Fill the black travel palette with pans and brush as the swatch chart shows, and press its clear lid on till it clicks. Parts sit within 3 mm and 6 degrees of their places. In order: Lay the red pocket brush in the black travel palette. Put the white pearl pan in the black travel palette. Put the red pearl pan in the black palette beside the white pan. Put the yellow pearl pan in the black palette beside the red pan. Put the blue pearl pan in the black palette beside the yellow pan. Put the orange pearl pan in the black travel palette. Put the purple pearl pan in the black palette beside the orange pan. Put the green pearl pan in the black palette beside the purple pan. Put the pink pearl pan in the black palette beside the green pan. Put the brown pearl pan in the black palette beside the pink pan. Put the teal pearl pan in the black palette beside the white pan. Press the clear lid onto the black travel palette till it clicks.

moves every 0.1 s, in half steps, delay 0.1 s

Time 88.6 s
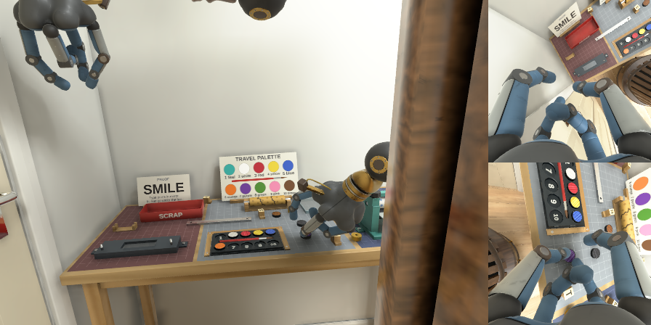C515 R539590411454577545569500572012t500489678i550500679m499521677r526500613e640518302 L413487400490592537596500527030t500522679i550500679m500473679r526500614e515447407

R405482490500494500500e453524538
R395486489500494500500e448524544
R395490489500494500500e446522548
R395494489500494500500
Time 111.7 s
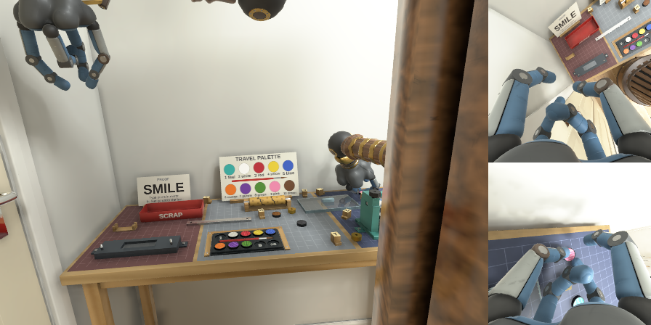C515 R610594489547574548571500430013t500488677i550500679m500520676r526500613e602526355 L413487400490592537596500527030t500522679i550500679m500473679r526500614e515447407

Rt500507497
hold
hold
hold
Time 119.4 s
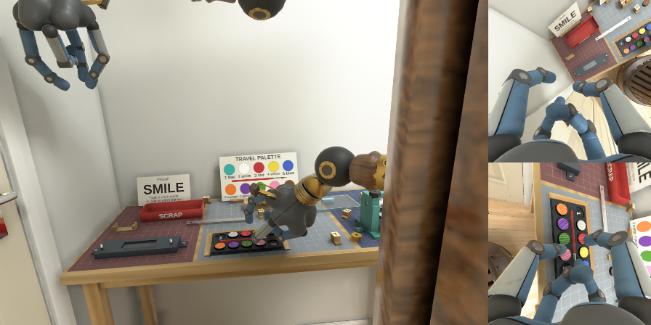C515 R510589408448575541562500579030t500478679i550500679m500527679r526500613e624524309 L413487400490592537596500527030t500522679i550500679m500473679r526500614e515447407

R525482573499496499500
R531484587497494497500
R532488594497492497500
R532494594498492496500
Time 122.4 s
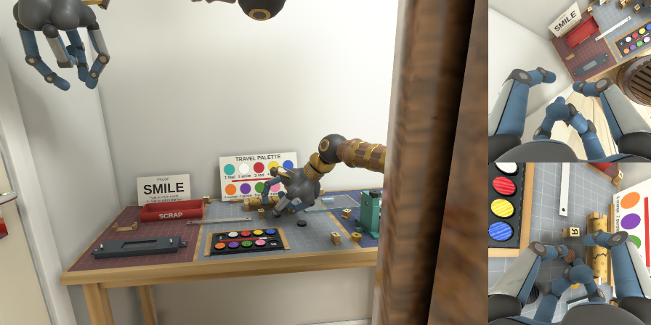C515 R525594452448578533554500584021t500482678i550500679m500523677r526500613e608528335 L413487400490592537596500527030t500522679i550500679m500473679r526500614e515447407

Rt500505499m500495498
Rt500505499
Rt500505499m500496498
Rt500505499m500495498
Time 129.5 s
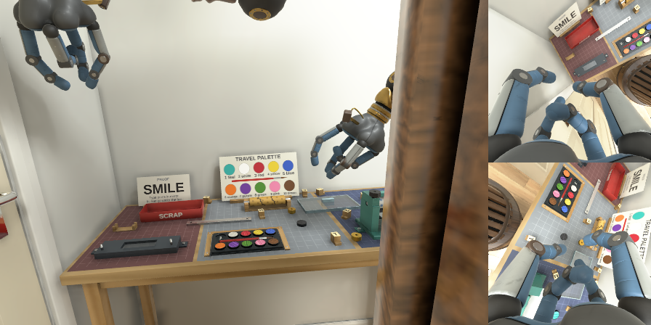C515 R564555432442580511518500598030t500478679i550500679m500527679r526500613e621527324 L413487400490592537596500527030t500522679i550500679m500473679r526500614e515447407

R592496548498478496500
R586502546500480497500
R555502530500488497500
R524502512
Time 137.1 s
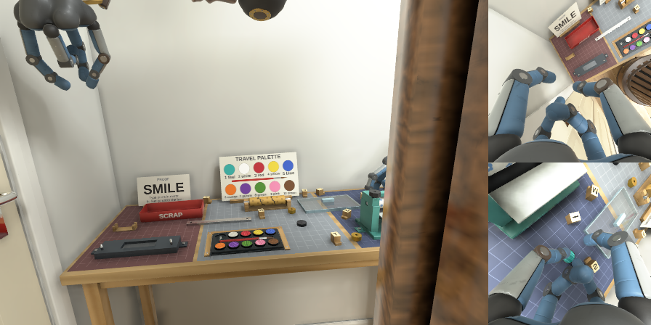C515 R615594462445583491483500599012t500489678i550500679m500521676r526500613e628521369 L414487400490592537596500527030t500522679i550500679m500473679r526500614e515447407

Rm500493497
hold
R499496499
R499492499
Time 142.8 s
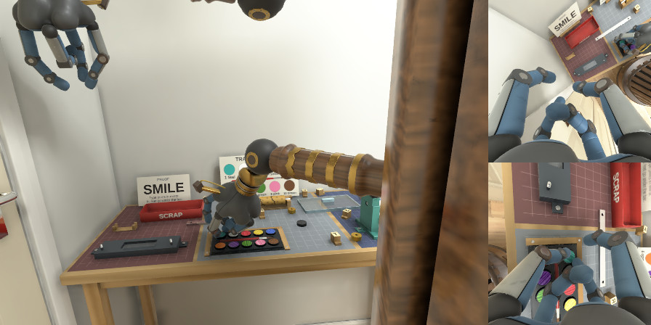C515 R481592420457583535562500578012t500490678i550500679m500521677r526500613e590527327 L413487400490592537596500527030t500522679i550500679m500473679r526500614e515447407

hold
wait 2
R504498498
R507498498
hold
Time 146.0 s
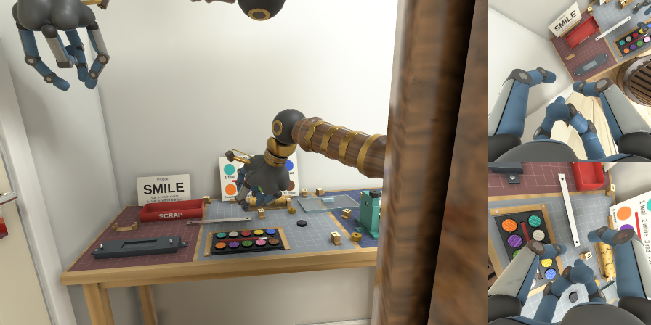C515 R507578434468584543580500560030t500478679i560500679m500527679r526500613e586525316 L413487400490592537596500527030t500522679i550500679m500473679r526500614e515447407

R598488551499530499500
R596490550497528497500
R595490551497526497500
R596494552499528499500e504506531
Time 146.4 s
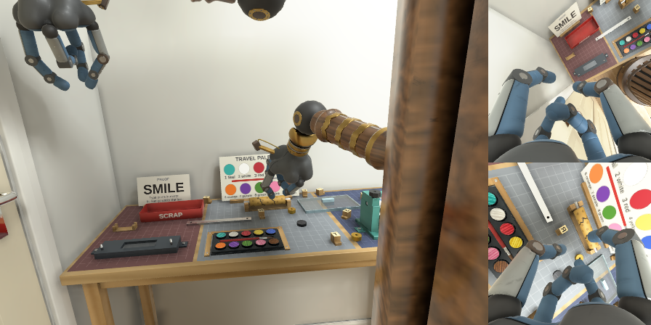C515 R528575445478586547591501541030t500478679i560500679m500527679r526500613e585525317 L413487400490592537596500527030t500522679i550500679m500473679r526500614e515447407

R596498550499526499500e508506532
R596502550499524499500e518506539
R596506550499524499500e524508545
R593512547499522499500e528508546
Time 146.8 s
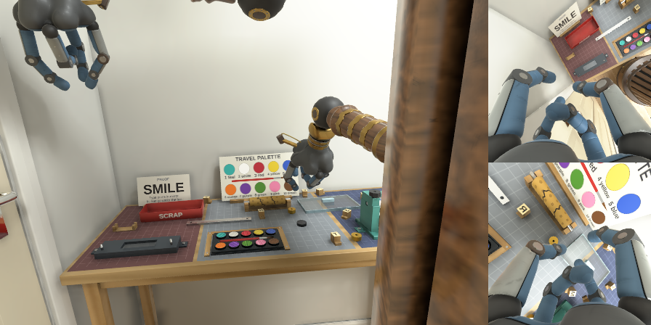C515 R549575457488587549597501523030t500478679i560500679m500527679r526500613e587526323 L413487400490592537596500527030t500522679i550500679m500473679r526500614e515447407

R580520540499518499500e528506540
R563524532499512499500
R539524520
R520520508
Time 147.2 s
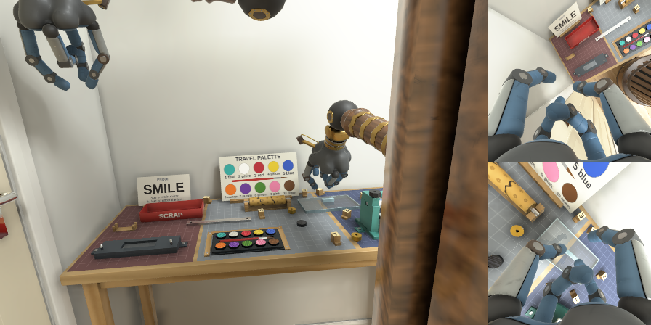C515 R567579467495587548600500510030t500478679i560500679m500527679r526500613e592527331 L413487400490592537596500527030t500522679i550500679m500473679r526500614e515447407

R506514500
R503508497
R500504497
hold
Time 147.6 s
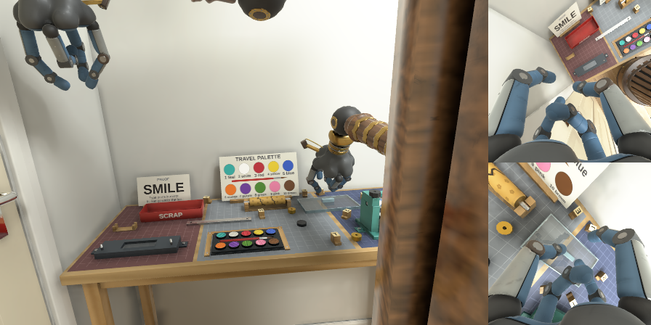C515 R569583468496587548600500509030t500478679i560500679m500527679r526500613e593527332 L413487400490592537596500527030t500522679i550500679m500473679r526500614e515447407

hold
R501500499
hold
hold
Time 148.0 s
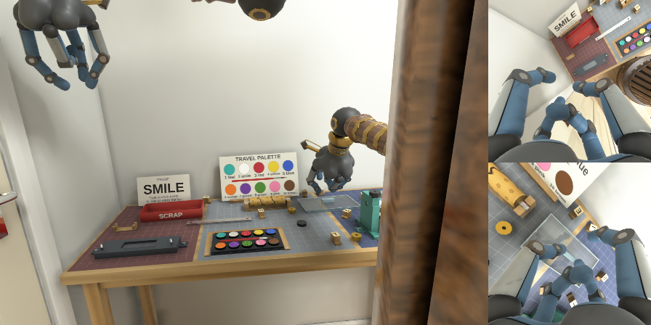C515 R569583468496587548600500509030t500478679i560500679m500527679r526500613e593527332 L413487400490592537596500527030t500522679i550500679m500473679r526500614e515447407

hold
hold
R499498499
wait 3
Rt500496500m500503500
hold
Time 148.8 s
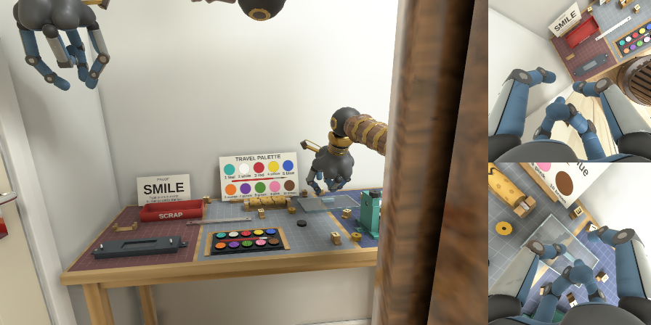C515 R569583468496587548600500509030t500478679i560500679m500527679r526500613e593527332 L413487400490592537596500527030t500522679i550500679m500473679r526500614e515447407

Rt500496500
Rt500496500m500503500
Rt500496500
Rt500495500m500503500
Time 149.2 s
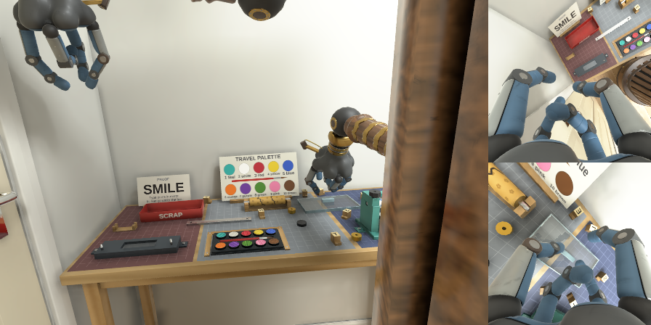C515 R569583468496587548600500509039t500472679i560500679m500531679r526500613e593527332 L413487400490592537596500527030t500522679i550500679m500473679r526500614e515447407

Rm500503500
Rm500503500
Rm500503500
Rm500504500
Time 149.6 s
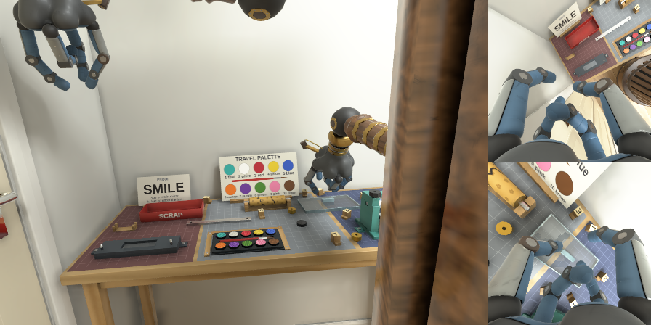C515 R569583468496587548600500509047t500468679i560500679m500534679r526500613e593527332 L413487400490592537596500527030t500522679i550500679m500473679r526500614e515447407

hold
hold
R508510497
R514520497
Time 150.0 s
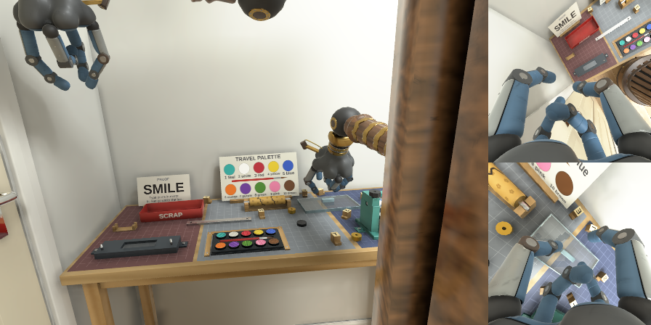C515 R569583468496587548600500509050t500468679i560500679m500537679r526500613e593527332 L413487400490592537596500527030t500522679i550500679m500473679r526500614e515447407

R511522497
R506520497
R503514497
R500508497
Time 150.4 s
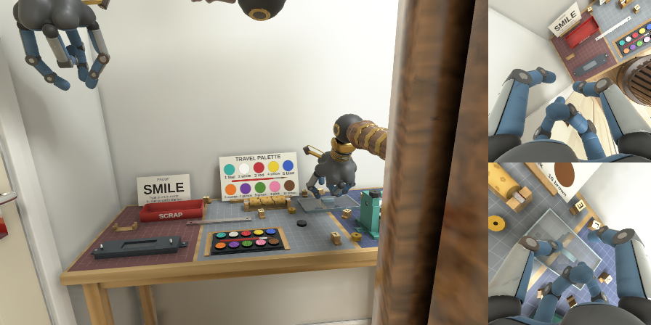C515 R571588468496587548600500509050t500468679i560500679m500537679r526500613e592527331 L413487400490592537596500527030t500522679i550500679m500473679r526500614e515447407

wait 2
R501498499
hold
Rt500505502m500496501
Rt500508500
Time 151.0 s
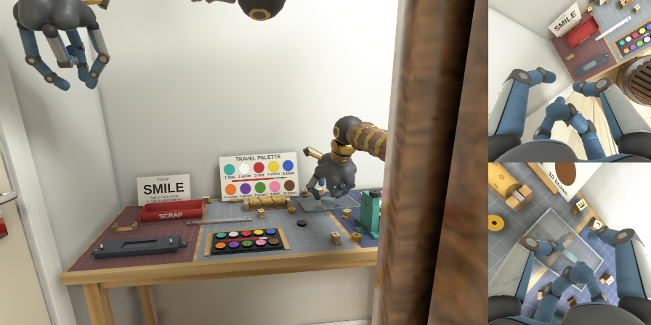C515 R571589468496587548600500509050t500468679i560500679m500537679r526500613e592527331 L413487400490592537596500527030t500522679i550500679m500473679r526500614e515447407

Rt500508500m500495500
Rt500508499m500493498
Rt500508499m500493498
Rt500509498m500493498
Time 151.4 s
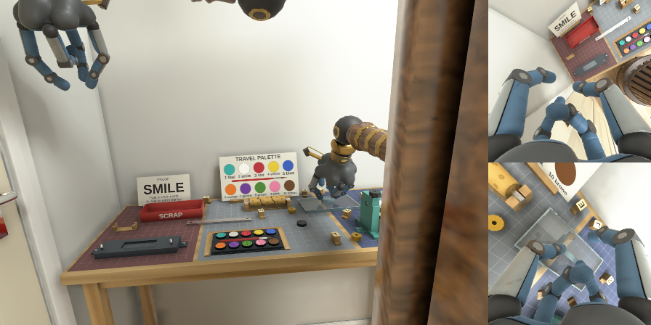C515 R571589468496587548600500509033t500478679i560500679m500531679r526500613e592527331 L413487400490592537596500527030t500522679i550500679m500473679r526500614e515447407

Rt500510497m500493498
Rt500510496m500493498
Rt500510497
Rt500510496
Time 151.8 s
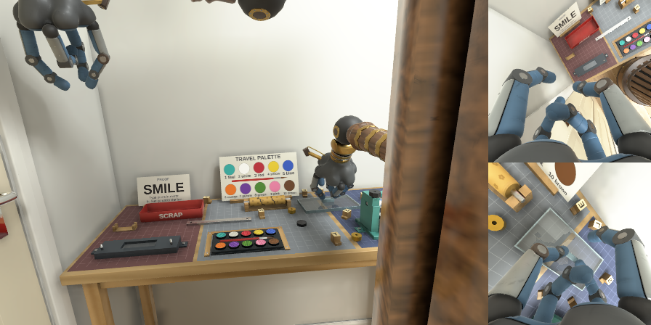C515 R571589468496587548600500509026t500484679i560500679m500529679r526500613e592527331 L413487400490592537596500527030t500522679i550500679m500473679r526500614e515447407

Rt500512495
hold
Rm499490496
hold
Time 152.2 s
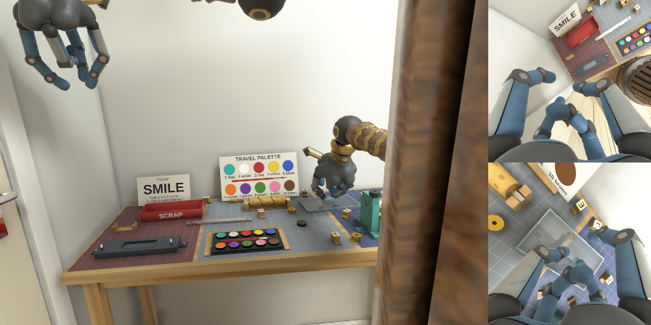C515 R571589468496587548600500509025t500487679i560500679m501531680r526500613e592527331 L413487400490592537596500527030t500522679i550500679m500473679r526500614e515447407

R501498499
R501496499
R501492499
R500486497
R498476496
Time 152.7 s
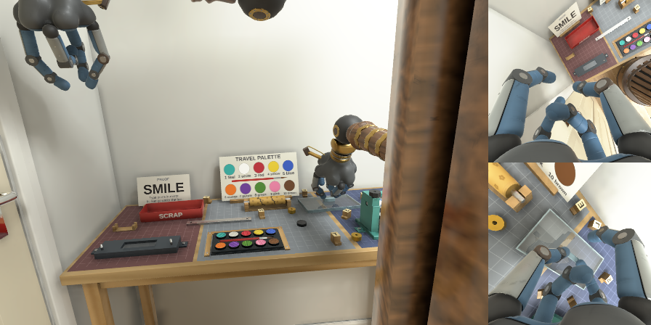C515 R571588468496587548600500509025t500488679i560500679m501532680r526500613e592527331 L413487400490592537596500527030t500522679i550500679m500473679r526500614e515447407

R494464495
R481448485
R464438471500502500500
R442440456e475496477
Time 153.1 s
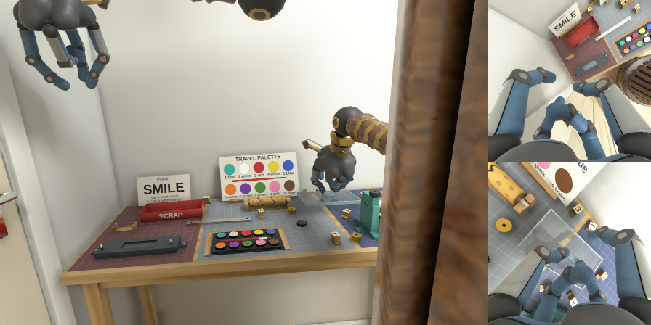C515 R569581467496587548600500509025t500488679i560500679m500532681r526500613e591527330 L413487400490592537596500527030t500522679i550500679m500473679r526500614e515447407

R425446446
R418456442
R413468437
R413478437500502500500
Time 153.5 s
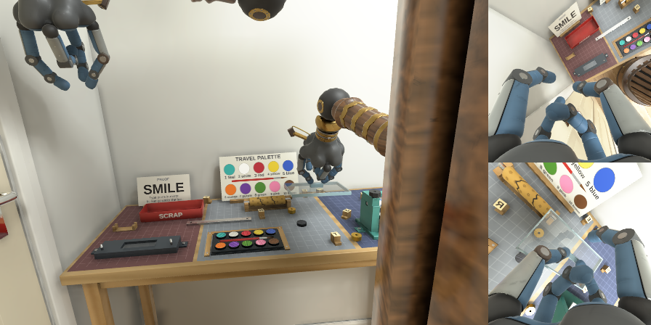C515 R554569456496587549600500508025t500488679i560500679m500532681r526500613e585526322 L413487400490592537596500527030t500522679i550500679m500473679r526500614e515447407

R413484437
R412488436e472488465
R413492435e472486465
R412498433e482490475
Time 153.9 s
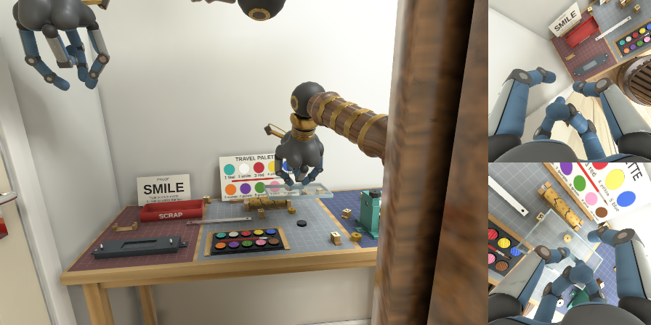C515 R535566442497587549600500507025t500488679i560500679m500532681r526500613e579523314 L413487400490592537596500527030t500522679i550500679m500473679r526500614e515447407

R410504435e514504500
R412512436500502500500e526510516
R416520437e519508521
R420530439e500502508
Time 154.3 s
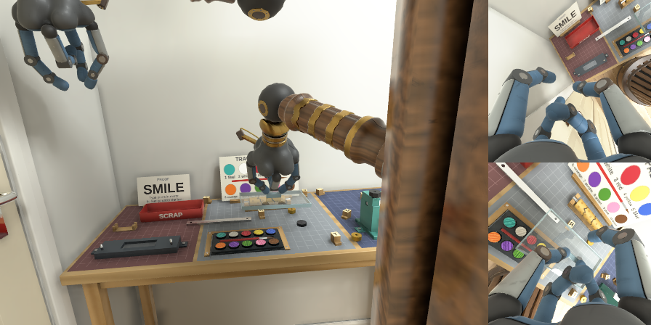C515 R516567428497587549600499506025t500488679i560500679m500532681r526500613e580523311 L413487400490592537596500527030t500522679i550500679m500473679r526500614e515447407

R425540443e486498500
R439548454e493500507
R459552467e497500509
R480542484e499500504
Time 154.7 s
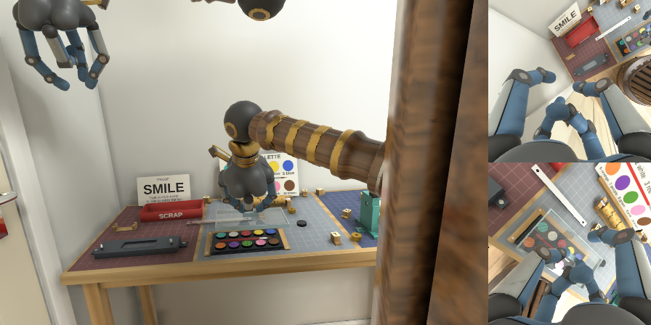C515 R499575416498587549600499506025t500488679i560500679m500532681r526500613e579523313 L413487400490592537596500527030t500522679i550500679m500473679r526500614e516447407

R494528492e500502503
R501516499
R503510500
hold
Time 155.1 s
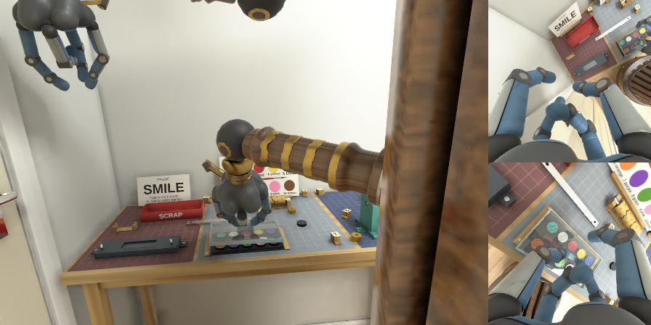C515 R496583414497587549600499506025t500488679i560500679m500532681r526500613e579523313 L413488400490592537596500527030t500522679i550500679m500473679r526500614e516447407

R503500497
hold
hold
R503498500
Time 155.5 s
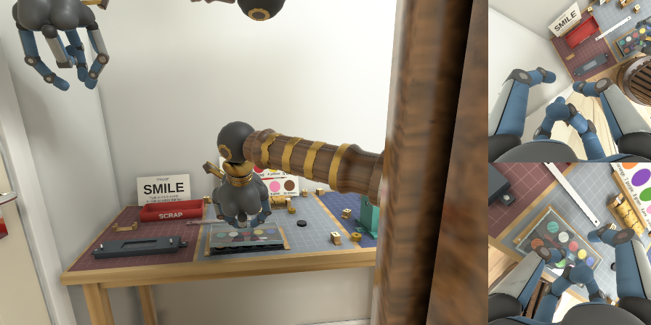C515 R496583413497587549600500506025t500488679i560500679m500532681r526500613e579523313 L413487400490592537596500527030t500522679i550500679m500473679r526500614e515447407

hold
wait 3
R504498498
hold
hold
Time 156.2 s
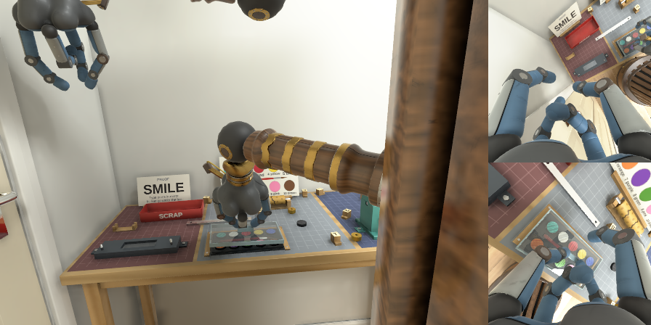C515 R497583414497587549600500506025t500488679i560500679m500532681r526500613e579523313 L413487400490592537596500527030t500522679i550500679m500473679r526500614e515447407

hold
R501500499501502499500
R501502499501504496500
R501504499501504496500
R501504499501502496500
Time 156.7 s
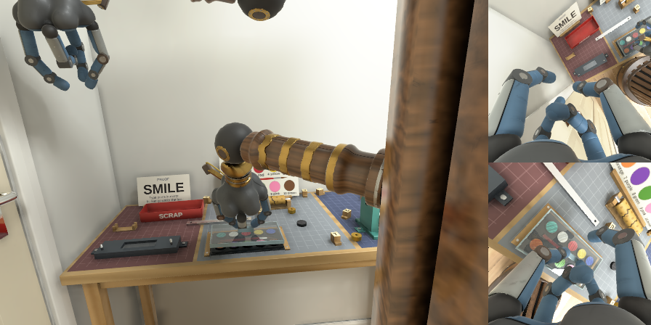C515 R497584414500587549600498505025t500488679i560500679m500532681r526500613e578523313 L413487400490592537596500527030t500522679i550500679m500473679r526500614e515447407

R503504497
R504504498
R504504498500502500500
R501504499
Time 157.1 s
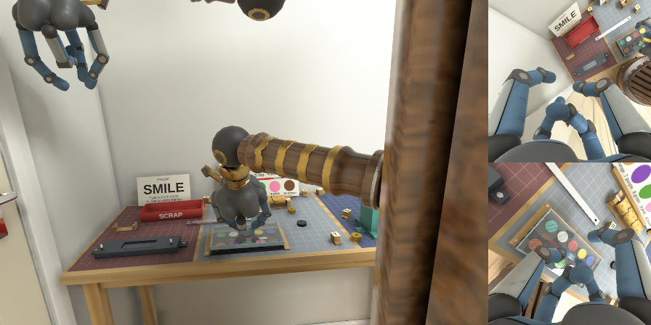C515 R497585414502587549600496503025t500488679i560500679m500532681r526500613e577522313 L413487400490592537596500527030t500522679i550500679m500473679r526500614e515447407

R501506499
R501508499
R504508498
R504504498
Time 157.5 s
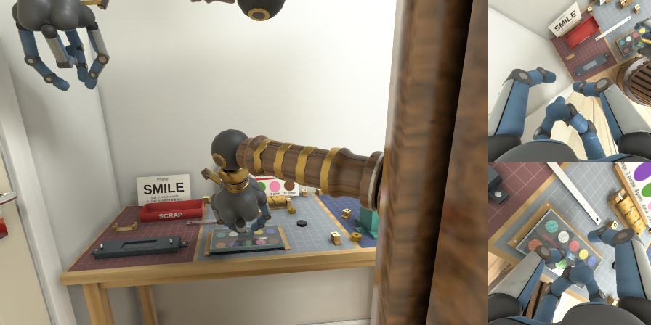C515 R497587414502587549600496503025t500488679i560500679m500532681r526500613e576522313 L413488400490592537596500527030t500522679i550500679m500473679r526500614e515447407

R503502500
hold
hold
R503506500
